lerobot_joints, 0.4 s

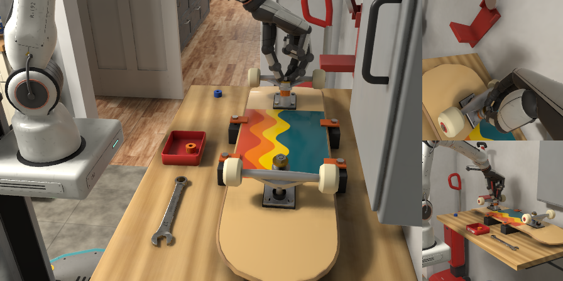R joints -21 8 104 -25 38 -6, 642 191 141, 5 -20 -98, 92 39 -3, 7, tips 21 53 176, 34 80 177, 8 82 178, -14 60 80, -31 59 72. Torso joints 492. Base. Camera 647 -902 573, -16 85 -50, 99 16 -4
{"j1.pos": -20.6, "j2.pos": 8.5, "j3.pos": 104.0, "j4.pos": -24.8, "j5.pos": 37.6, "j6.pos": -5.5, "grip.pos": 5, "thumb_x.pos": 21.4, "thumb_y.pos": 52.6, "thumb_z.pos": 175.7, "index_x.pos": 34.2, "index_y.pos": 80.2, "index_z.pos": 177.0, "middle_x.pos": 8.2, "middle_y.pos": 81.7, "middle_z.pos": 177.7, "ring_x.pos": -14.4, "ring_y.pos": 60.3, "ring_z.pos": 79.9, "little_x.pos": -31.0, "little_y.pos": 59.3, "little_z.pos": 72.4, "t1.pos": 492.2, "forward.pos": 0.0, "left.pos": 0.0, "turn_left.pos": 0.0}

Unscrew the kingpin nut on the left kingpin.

{"j1.pos": -14.6, "j2.pos": 11.5, "j3.pos": 99.0, "j4.pos": 1.8, "j5.pos": 44.8, "j6.pos": -51.3, "grip.pos": 0, "thumb_x.pos": 21.5, "thumb_y.pos": 72.6, "thumb_z.pos": 168.6, "index_x.pos": 31.3, "index_y.pos": 70.4, "index_z.pos": 173.1, "middle_x.pos": 8.3, "middle_y.pos": 70.9, "middle_z.pos": 172.3, "ring_x.pos": -14.8, "ring_y.pos": 60.6, "ring_z.pos": 79.9, "little_x.pos": -30.4, "little_y.pos": 59.2, "little_z.pos": 72.2, "t1.pos": 492.2, "forward.pos": -0.1, "left.pos": 0.0, "turn_left.pos": 0.0}
